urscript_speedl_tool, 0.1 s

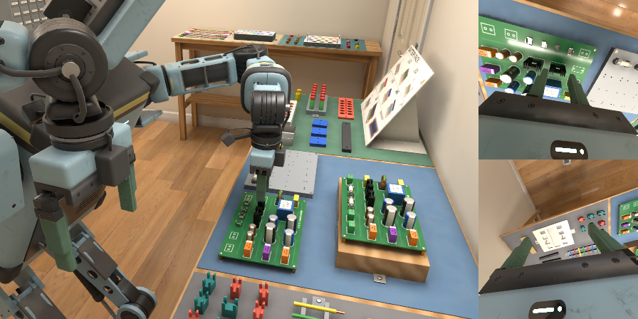R -166 305 385, 0 100 0, 33 0 94, 110. L 65 497 776, 0 100 0, 22 0 97, 39. Base. Camera 1423, 1 47 88, 100 -2 0

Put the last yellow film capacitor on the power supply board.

speedl(in_tool([0.000, 0.000, 0.000, 0.00, 0.00, 0.00]), a=5) # right
rq_move(0) # right
speedl(in_tool([0.000, 0.121, -0.007, 0.01, -0.02, 0.00]), a=5) # left
rq_move(175) # left
set_base([0.000, 0.000, 0.00])
